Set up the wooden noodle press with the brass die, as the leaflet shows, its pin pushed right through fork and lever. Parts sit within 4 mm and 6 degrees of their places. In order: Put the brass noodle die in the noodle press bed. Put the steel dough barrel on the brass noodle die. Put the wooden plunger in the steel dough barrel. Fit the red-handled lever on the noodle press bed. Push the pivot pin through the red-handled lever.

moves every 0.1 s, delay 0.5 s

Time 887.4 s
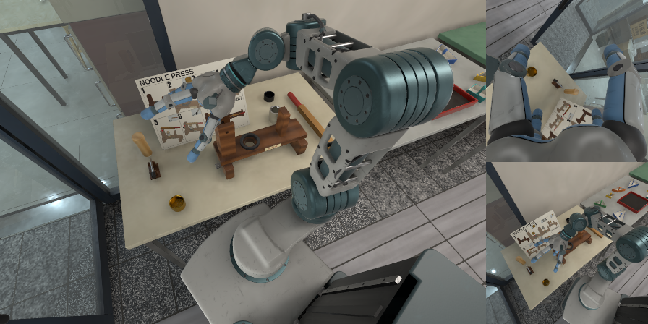C556 R459602349424563482464482591160t500407658i593500658m500593658r407500658e541547309

hold
B499500505
B495500517
B489500534
B484499549
R500500499 B481499560
R499500499 B479499566
B478499569
B479499568
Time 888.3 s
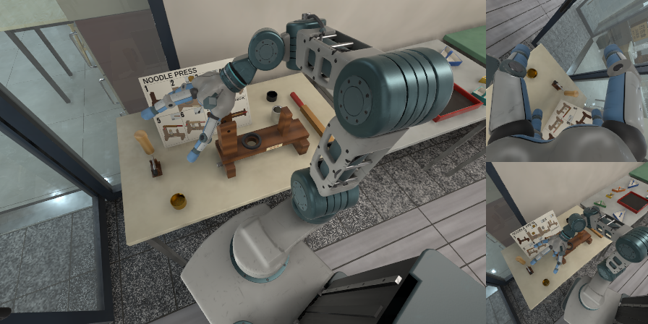C556 R459602349424563482463482591160t500407658i593500658m500593658r407500658e542547309

B481499562
B483499552
B487499539
B493500522
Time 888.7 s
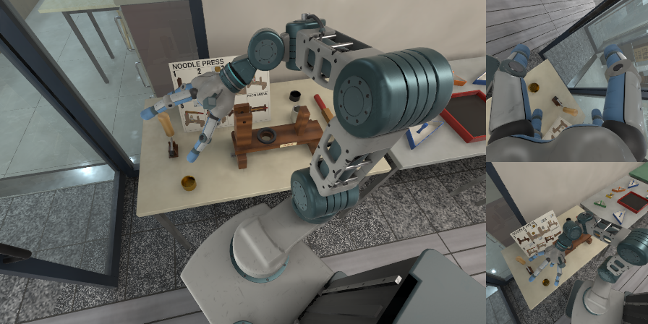C556 R459602349424563482463482591160t500407658i593500658m500593658r407500658e542547310

R500500502 B496500504
B493500489
B485500475
R502499499 B477501461
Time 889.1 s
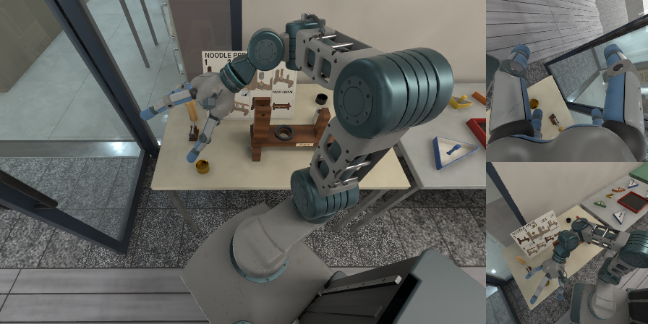C556 R459602349424563483463482591160t500407658i593500658m500593658r407500658e541547310

B469501448
R502500500 B462502440
B458502433
B455503427
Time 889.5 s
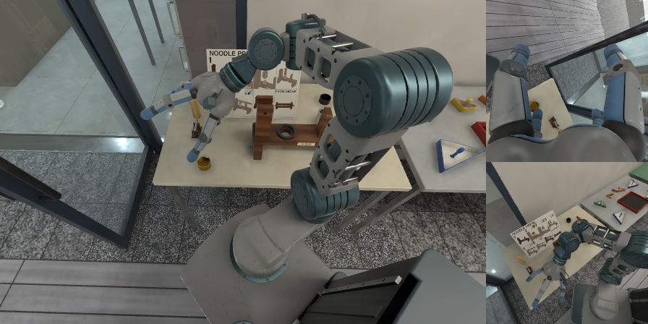C557 R459602349425563482463482591160t500407658i593500658m500593658r407500658e541547310

B453503425
B453503427
B456503432
B460502437
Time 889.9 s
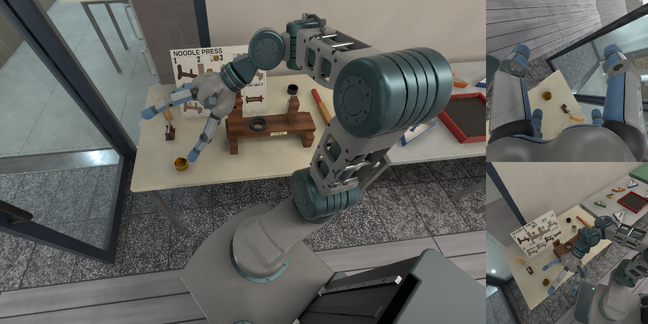C556 R459602349424563482463482591160t500407658i593500658m500593658r407500658e539547312

B466502447
B473501458
B481501470
R498500501 B489501485
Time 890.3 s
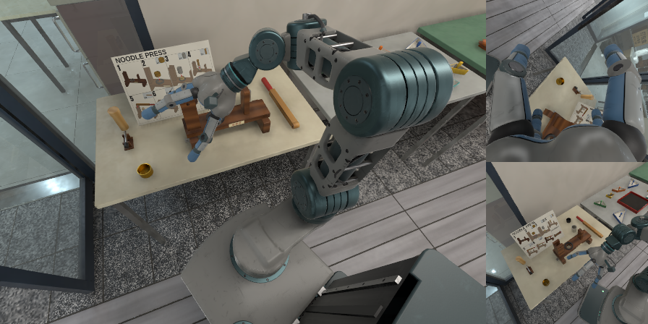C556 R459602349424563482463482591160t500407658i593500658m500593658r407500658e539547312

R498500500 B500500492
B514500487
B529500471
B541499456
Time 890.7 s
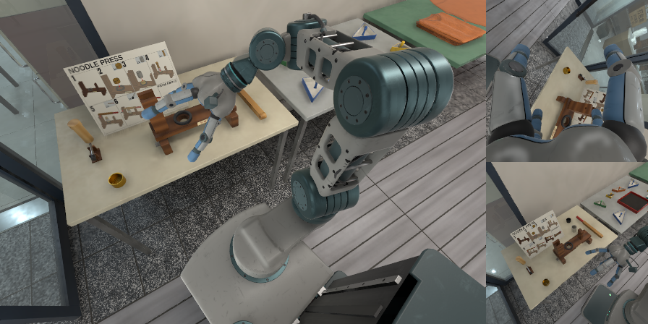C556 R459602349424563483464481591160t500407658i593500658m500593658r407500658e540547311

R499501502 B551498444
B557497438
R500500502 B559497437
B556497441
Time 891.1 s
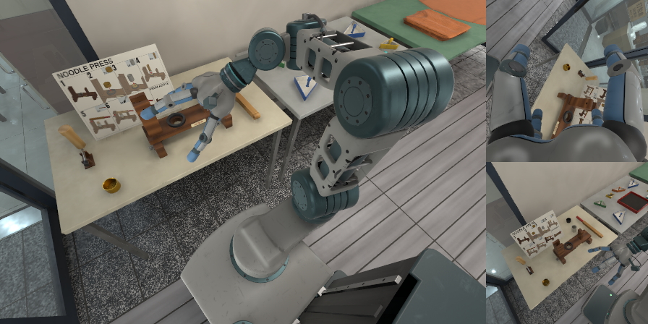C556 R459602349424563483464481591160t500407658i593500658m500593658r407500658e542547309

B549498449
R501500499 B538498460
B525499474
B511499490
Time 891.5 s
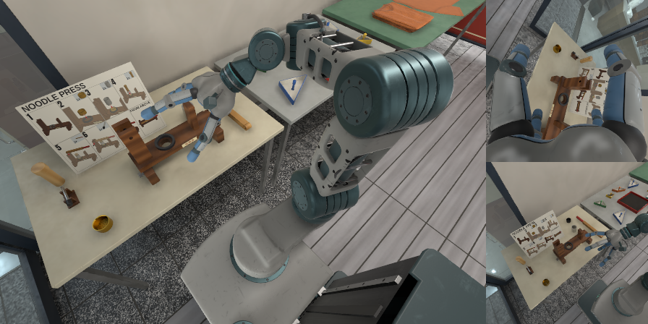C556 R459602349424563483464482591160t500407658i593500658m500593658r407500658e543547308

R500499498
hold
hold
hold
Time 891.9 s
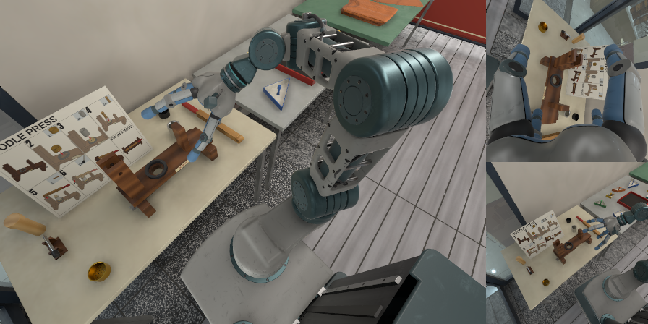C557 R460602349424563482463482591160t500407658i593500658m500593658r407500658e542547308

hold
hold
R493502495t500512500i488500500m500488500r512500500 B500500500
R484504490
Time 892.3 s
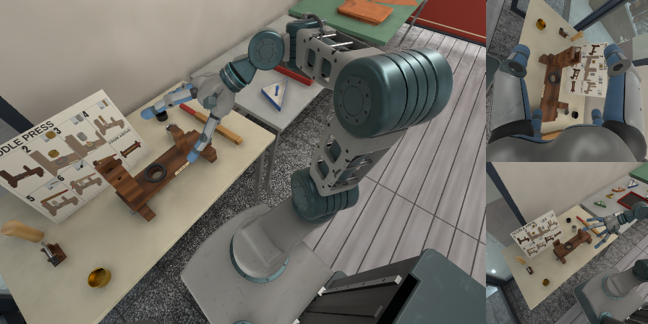C556 R459602349424563482463482591160t500407658i593500658m500593658r407500658e541547310

R471507485498501499500t500511500i489500500m500489500r511500500
R460509484496503498500t500510499i490500499m500490499r510500499
R453510483494506497500t500511500i490500500m500489500r511500500
R451510482493507497500t500511500i489500500m500489500r511500500
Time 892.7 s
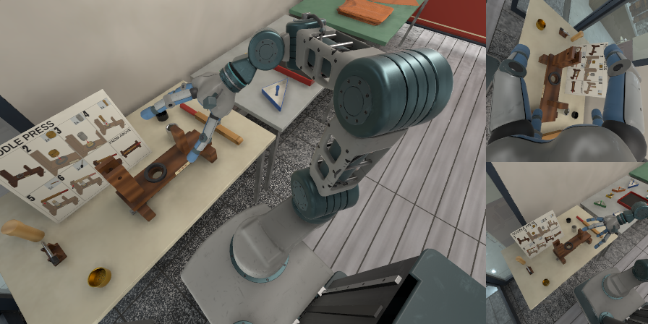C556 R459602349424563483464482591160t500407658i593500658m500593658r407500658e541547309

R451510479492508497500t500512500i489500500m500489500r511500500
R451511477492509497500t500511500i489500500m500489500r511500500
R453512474492509496500t500504500i489500500m500490500r510500500
R455513471492509496500t500505500i496500500m500496500r504500500
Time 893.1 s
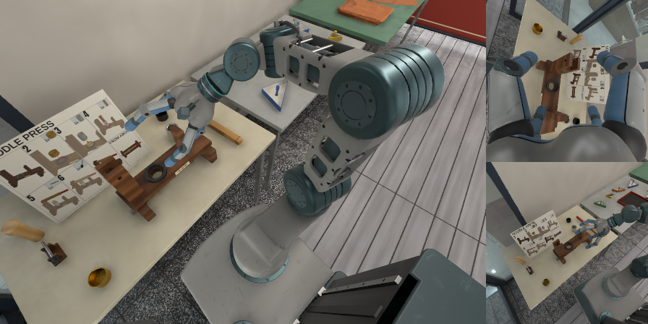C556 R445606343425564482466486593136t500423658i578500658m500578658r422500658e540547310

R458514468491509497500t500503500i496500500m500496500r504500500
R462517465491509497500t500507499i491500499m500491499r509500499
R466520462491509496500t500501500i498500500m500498500r502500500
R470522460491509496500t500508499i488500499m500488499r512500499
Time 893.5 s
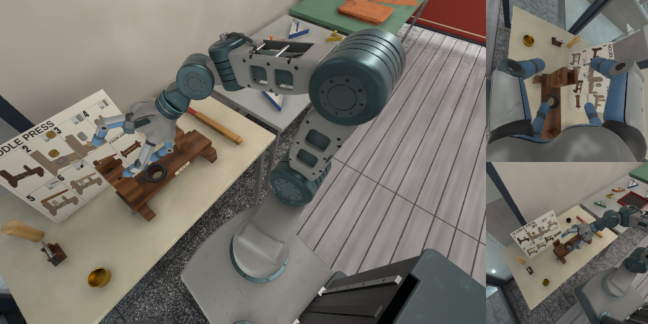C556 R425610334426565483476499597108t500437658i565500658m500565658r435500658e534548317

R474525458491509497500t500498500i503500500m500502500r498500500e465502498
R479528458491508497500i503500500m500503500r497500500
R483531458491508497500
R484534460491508497500
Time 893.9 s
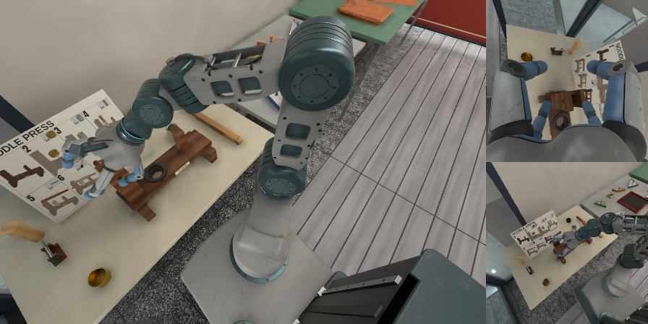C556 R407617321428567483489513599096t500442657i558500658m500558658r442500658e522547325

R487538462492508497500
R490540464492508497500
R491543467491508496500
R491545470491508496500
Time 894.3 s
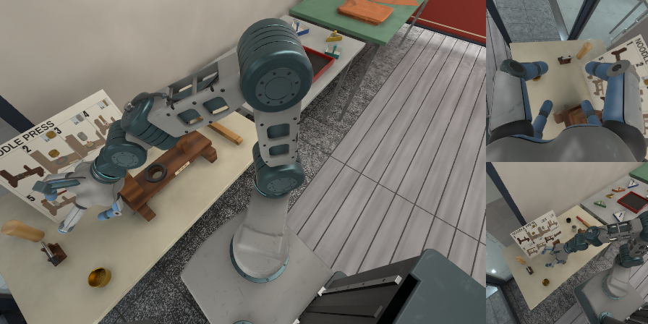C556 R397628303430569482502526596096t500442657i558500658m500557657r443500657e507548325

R491547473492508497500
R491549477492507497500
R489548482494506498500
R489544488496504498500
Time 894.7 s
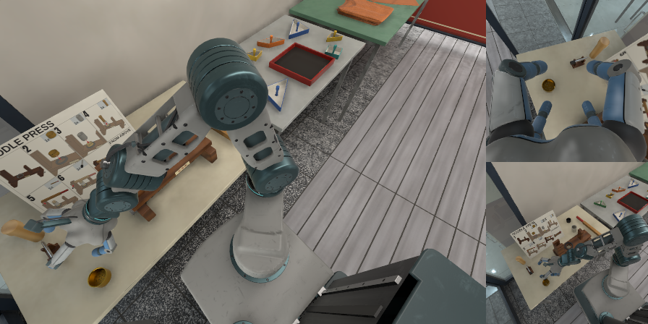C556 R391644288431570482514538592099t500441657i559500658m500559658r441500658e491552319

R490534492497502499500
R493523496
R496511499
R499504500
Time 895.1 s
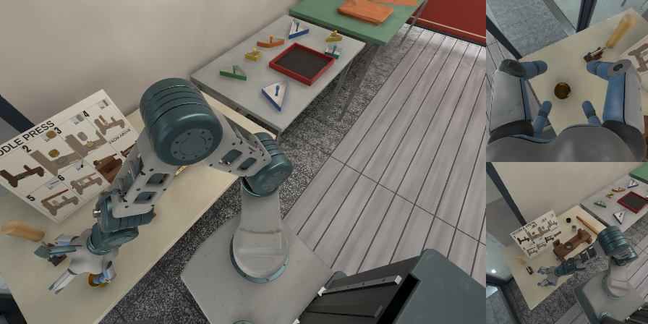C556 R387664277433572481526547584099t500441657i559500658m500559658r441500658e475560310

hold
R500500500
hold
hold
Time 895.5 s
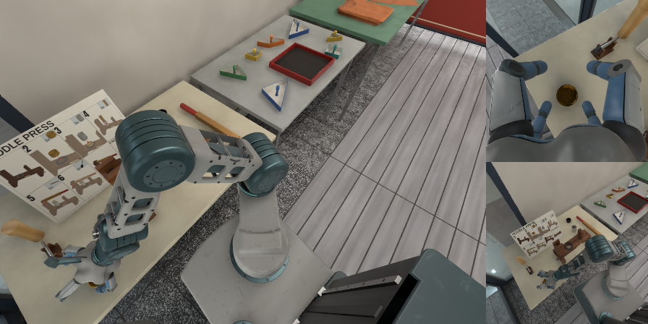C556 R384676274433572480529549582099t500441657i559500658m500559658r441500658e464569304

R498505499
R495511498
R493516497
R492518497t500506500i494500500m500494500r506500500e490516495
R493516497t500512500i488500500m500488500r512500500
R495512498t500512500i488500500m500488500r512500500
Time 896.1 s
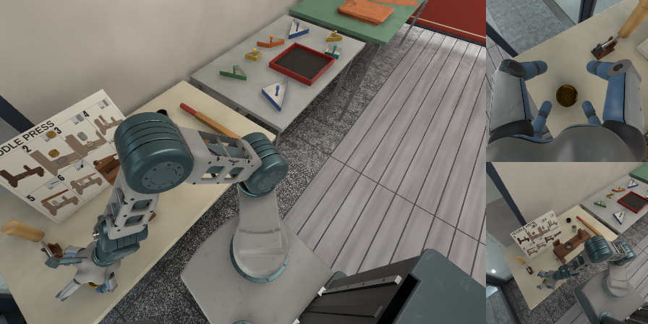C556 R383677274433572480529549582099t500441657i559500658m500559658r441500658e463570303

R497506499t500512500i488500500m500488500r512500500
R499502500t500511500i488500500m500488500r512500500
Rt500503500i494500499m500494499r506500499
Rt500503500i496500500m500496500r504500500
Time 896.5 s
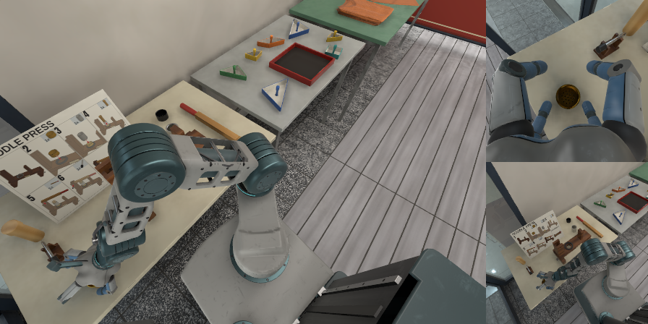C556 R381683273433572480529549582098t500442657i559500658m500559658r441500658e459575301

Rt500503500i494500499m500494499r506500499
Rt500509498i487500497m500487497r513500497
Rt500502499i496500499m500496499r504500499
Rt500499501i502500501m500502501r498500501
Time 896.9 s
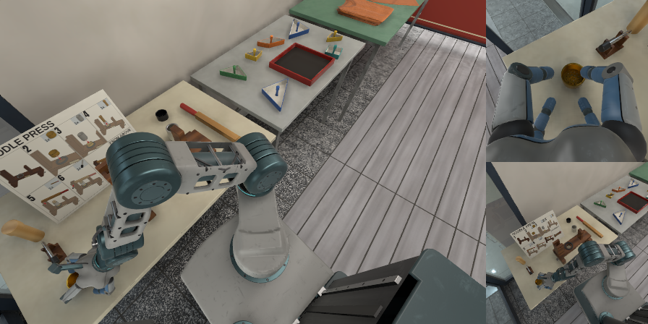C556 R379686272433572480529549582068t500457657i544500658m500544658r456500658e457578301

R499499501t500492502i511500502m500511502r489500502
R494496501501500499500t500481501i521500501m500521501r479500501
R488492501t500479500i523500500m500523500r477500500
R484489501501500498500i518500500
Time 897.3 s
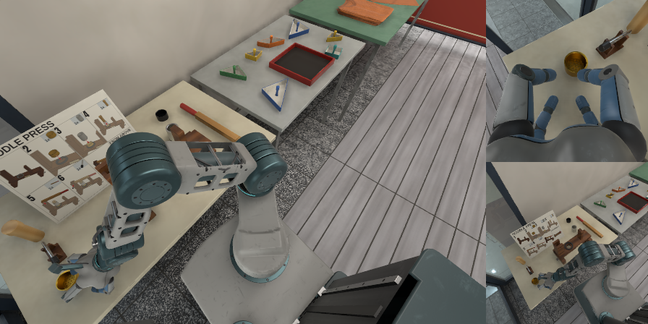C556 R379686272433572480529549582055t500462657i536500657m500536657r464500657e457578300

R482488502501501497500
R480489501500501497500t500497500m500504500r496500500
R478491500500500497500
R478495499
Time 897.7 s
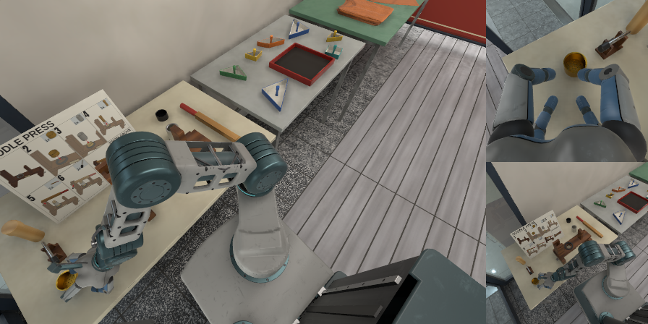C556 R378685272434572481529549582068t500456658i543500658m500543658r457500658e456577301

R478499498501500499500
R480504496
R481507495500500500500
R485510496
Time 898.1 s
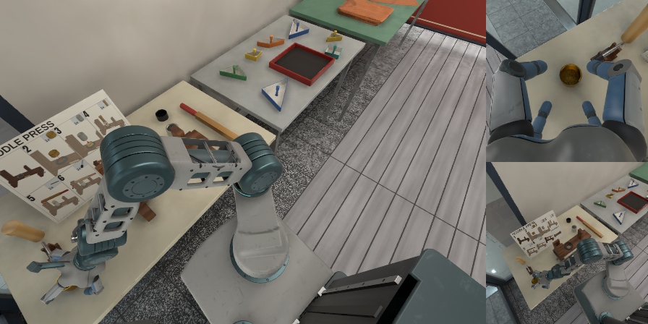C556 R371681273436575482532547582100t500440658i560500658m500560657r440500657e454576303

R488510497
R491510497
R493509498
hold
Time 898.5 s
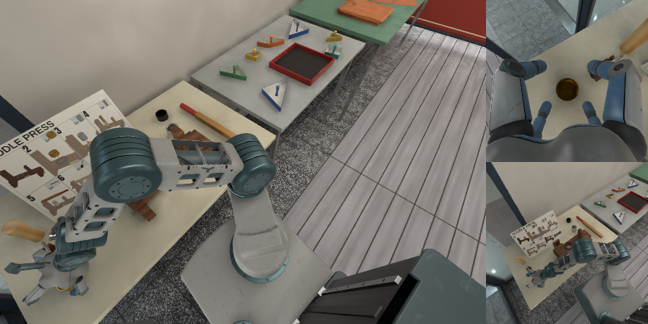C556 R362680272438576482532545583102t500439658i560500658m500560657r440500657e448578303

R499501500
hold
hold
hold
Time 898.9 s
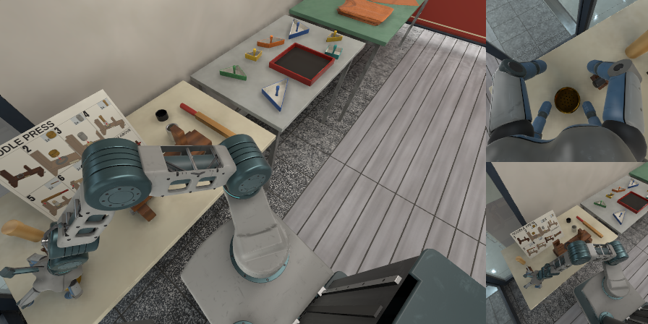C556 R356685271438576482532546583102t500439658i560500658m500560657r440500657e443583302

Rt500512500i488500500m500488500r512500500
hold
Rt500512500i488500500m500488500r512500500
Rt500512500i488500500m500493500r512500500
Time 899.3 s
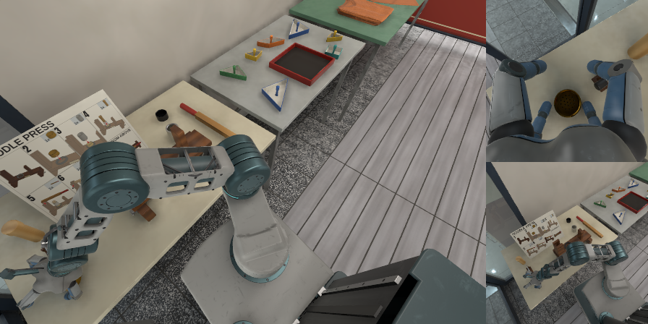C556 R355686270438576482532546583102t500439658i560500658m500560657r440500657e442584301

Rt500501500i499500500m500499500r501500500
Rt500502499i496500499m500493499r506500499
Rt500504498i491500497m500486497r513500497
Rt500511497i482500495m500478495r521500495
hold
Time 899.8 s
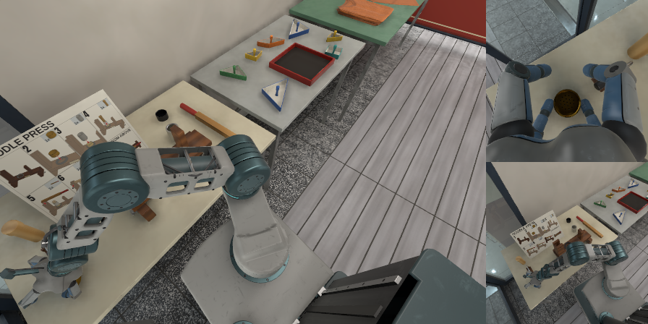C556 R355686270438576482532546583081t500451658i550500658m500551658r449500657e442584301

Rr520500495
Ri497500499m500480495
hold
hold
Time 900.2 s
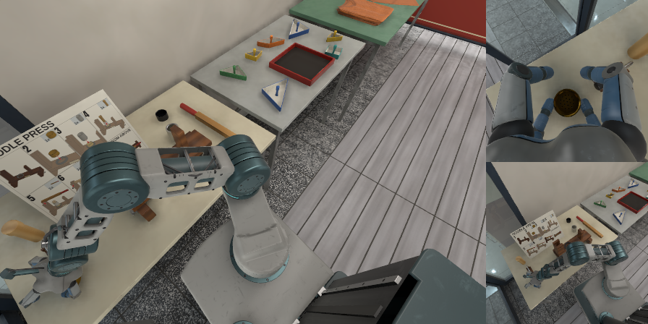C556 R355686270438576482532546583075t500456657i544500657m500550658r451500658e442584301

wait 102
R501490501
R502479502
R504465507500501500500
R507456512500502500500
R509450518500503500500
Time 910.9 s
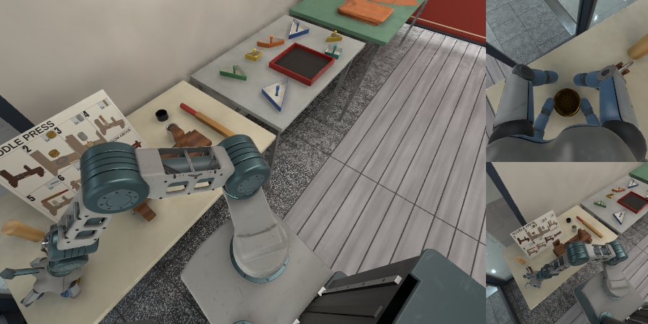C556 R355686270438576482532546583064t500465655i529500653m500549657r452500658e442584301

R512450522500505500500
R515452526500506499500
R517453528500507499500e536476517
R517455532500507500500
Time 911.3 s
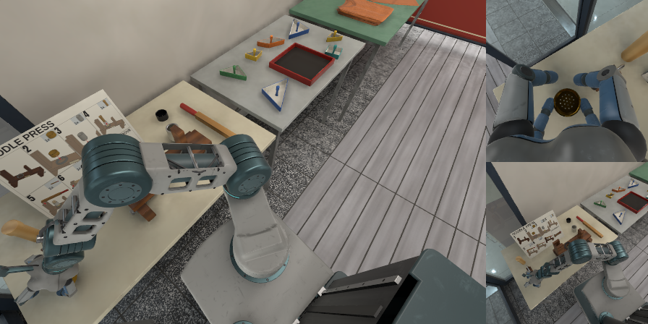C556 R356678272438576482533546583064t500465655i529500653m500549657r452500658e445579303

R519457534500507500500
R520460535500507499500
R521461536500507499500
R522462537500507499500
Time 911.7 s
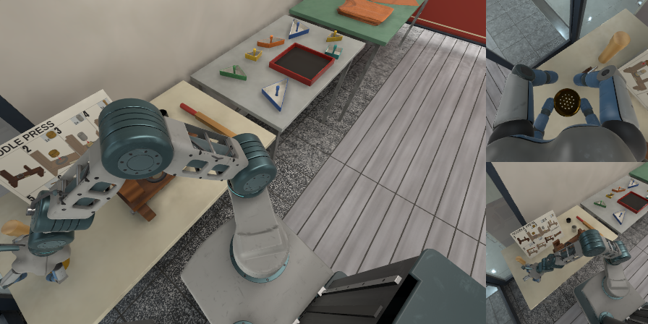C556 R361658280436576486538546580064t500465655i529500653m500549657r452500658e457566309

R523464539501507499500
R524467540501507500500
R525469541500507500500
R527472542500507499500
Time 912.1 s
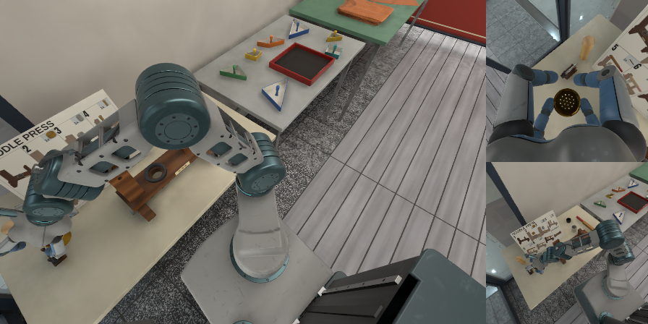C556 R369640295435576493546546576064t500465655i529500653m500549657r452500658e473557317

R528475543500508499500
R529481544500509499500
R531486545500509500500
R533494545500509500500
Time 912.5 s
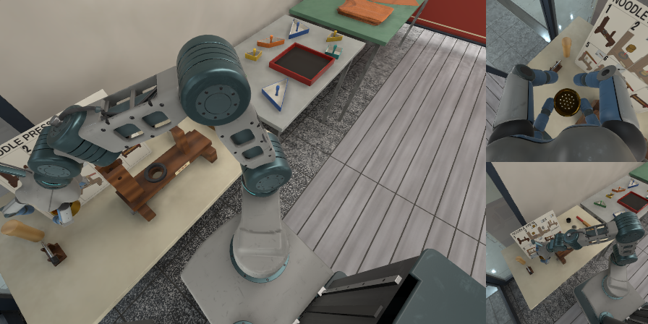C556 R379625311435576500553546571064t500465655i529500653m500549657r452500658e488551323

R535503543500510500500
R534515540500511499500
R531527534500511499500
R526539527500511499500
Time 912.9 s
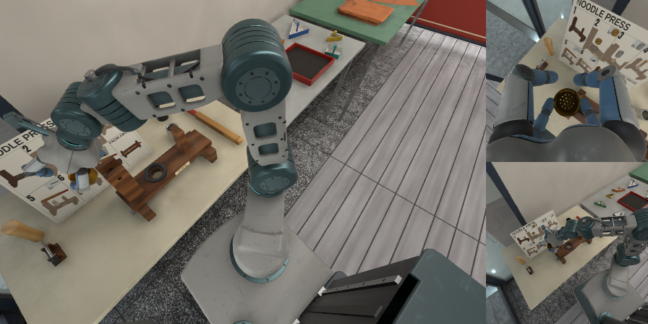C556 R390615329435576507561546565064t500465655i529500653m500549657r452500658e502548326

R521547520500511500500
R515551513501510500500
R509553509501509499500e475507501
R502552506500507499500
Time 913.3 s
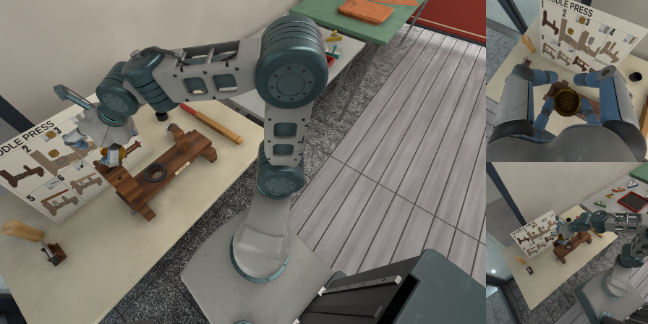C556 R405616347437576516569546555064t500465655i529500653m500549657r452500658e514548326

R497549504500505500500
R494537503500503500500
R493524502
R495510501
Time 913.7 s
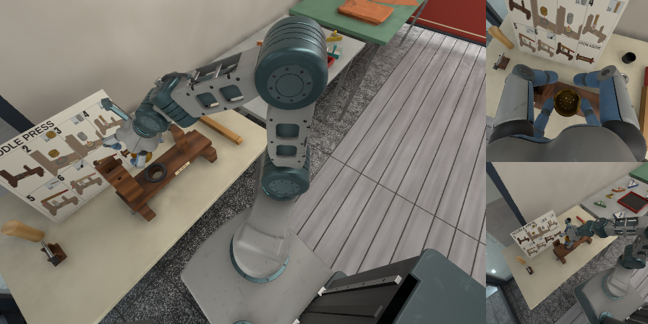C556 R414635356440576525577546544064t500465655i529500653m500549657r452500658e513548326

R498503500
hold
hold
hold
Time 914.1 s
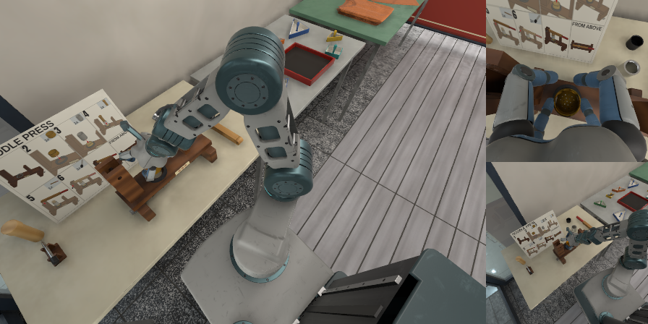C556 R414654359443576530581546537064t500465655i529500653m500549657r452500658e499552328

hold
hold
hold
hold
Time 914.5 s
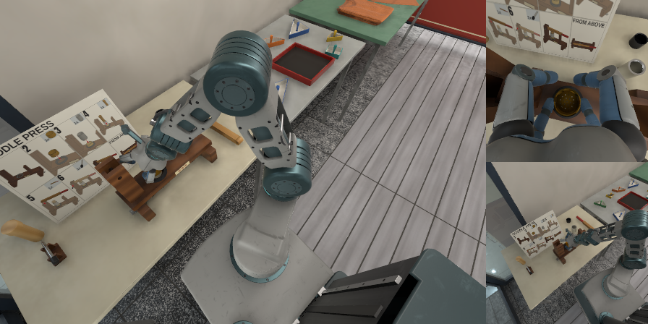C556 R412657359443576530581546537064t500465655i529500653m500549657r452500658e495554328

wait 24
R501503501
R501506501
R501508501
R501508500
R501508500
R500507500t500499500r519500495
R500504500t500494501i507500502m500487497r512500497
R500501500t500484502i520500504m500500499r499500499
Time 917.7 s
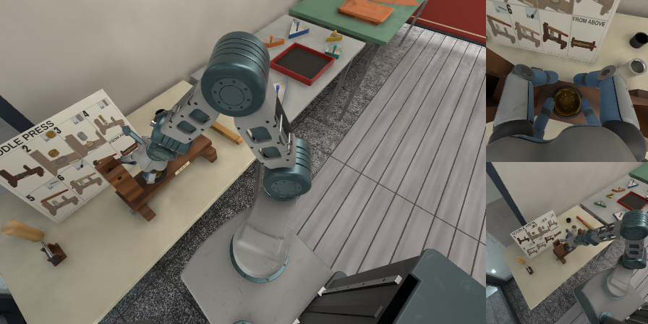C556 R412659360443576530581546537064t500465655i529500653m500549657r452500658e495554329

Rt500478502i529500504m500510500r489500500
R499499500t500482502i524500503m500511500r488500500
R497498501i515500501m500511500r488500500
R497497502m500510500r490500500
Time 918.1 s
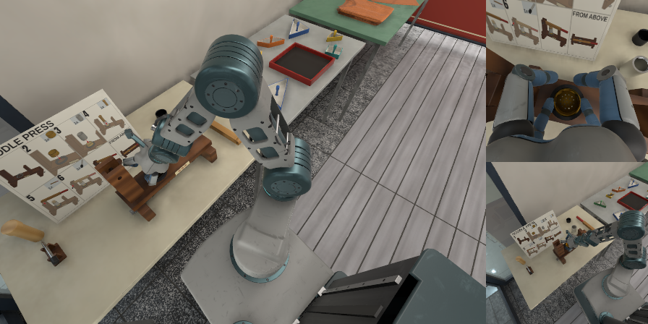C556 R413662360443576530581546537065t500465655i529500653m500549657r452500657e492555329

Rm500508500r491500500
R499499500t500499500m500501500r498500500
Rm500498500r502500500
Rm500497500r504500500
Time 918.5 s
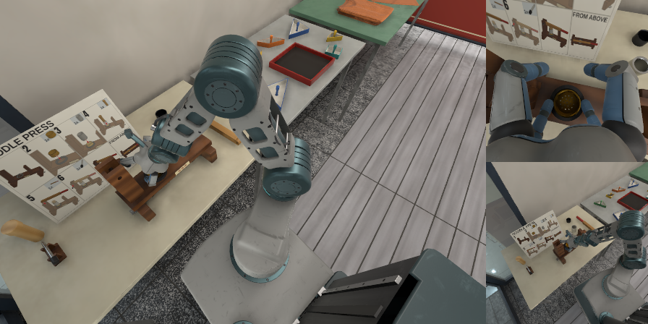C556 R412662360443576530581546537093t500443657i555500657m500555657r445500657e492556329

R500499500
R501492500m500498500
R500484502
R494475512
R487471523500499500500
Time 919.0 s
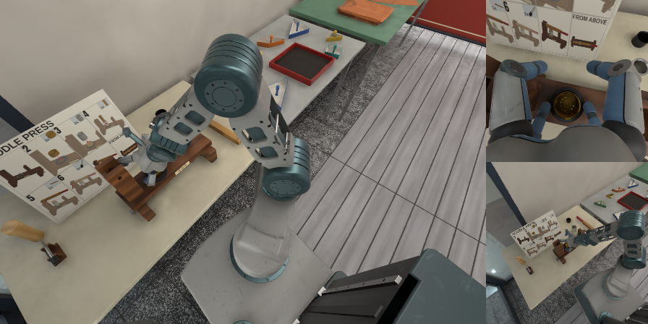C556 R411661360443576530581546537102t500441658i559500657m500562657r438500657e492555329

R483473536
R484479544499499499500
R488486550499499499500
R493492552
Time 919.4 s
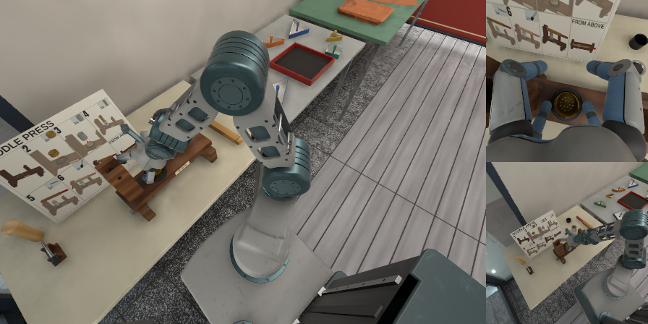C556 R411657361443576530581546537100t500441658i559500657m500560657r440500657e494554329

R500497553500499500500
R506502553500498500500
R512509552e501516528
R517515549
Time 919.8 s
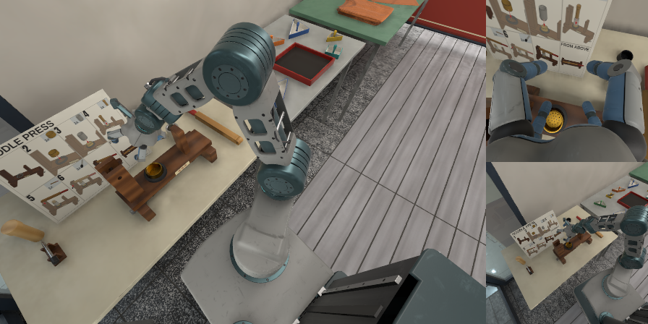C556 R405646377443577529581545538100t500441658i559500657m500560657r440500657e496553334

R523522542500499501500
R524528535500498500500
R521535526
R516537517500499500500
